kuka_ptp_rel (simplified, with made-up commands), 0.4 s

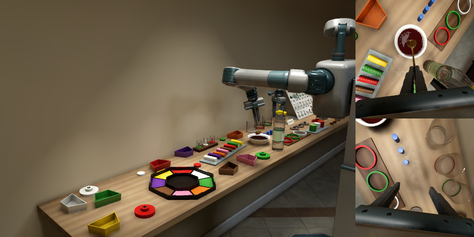R joints 49 53 -49 95 -113 98 -27, 597 -416 122, 0 0 -100, 86 -51 0, 94. L joints 93 20 -109 103 101 -62 -148, 520 -7 172, -17 -20 -97, -69 -68 26, 6. Torso joints 863. Base. Camera -574 1843 764, 69 -68 -26, -71 -71 -1

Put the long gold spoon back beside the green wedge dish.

R: PTP_REL {A1 0.37, A2 -0.06, A3 0.04, A4 0.09, A5 0.16, A6 0.45, A7 0.13}
L: PTP_REL {A1 -3.52, A2 6.81, A3 -5.62, A4 18.03, A5 -40.53, A6 6.42, A7 19.66}
L: GRIP(0.0)
SET_torso({t1 -3.8})
